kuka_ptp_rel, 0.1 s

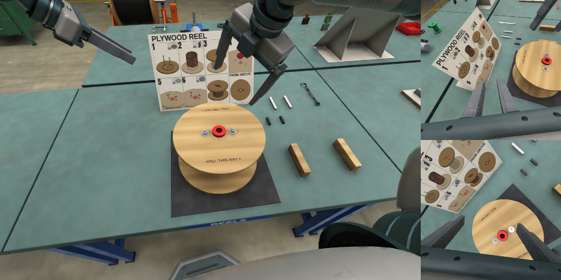R joints 108 51 -86 130 -88 86 140, 528 -199 1144, 33 12 -94, -81 -47 -35, 128. L joints 93 39 -75 94 -75 66 -18, 689 71 1171, 20 -64 -74, -95 -30 0, 29. Torso joints 730. Base. Camera 129 -20 1447, 59 -16 -79, -26 -97 0

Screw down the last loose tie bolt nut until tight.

R: PTP_REL {A1 0.39, A2 2.71, A3 0.57, A4 0.24, A5 -1.26, A6 -1.36, A7 -2.02}
R: GRIP(128.0)
